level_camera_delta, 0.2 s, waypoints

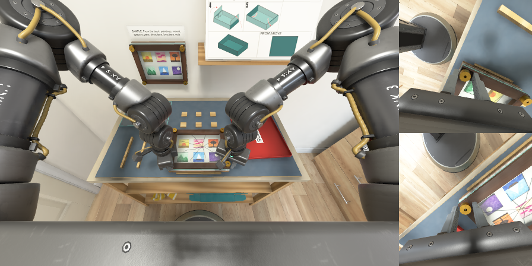R 119 520 238, 0 100 0, -90 0 44, 32. L -126 519 236, 0 100 0, -23 0 97, 32. Base. Head 0 53. Camera 597, 0 79 61, 100 0 0

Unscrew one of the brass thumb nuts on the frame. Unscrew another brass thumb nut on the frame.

R500500499500564500500 L500500500500564500500 B500500500
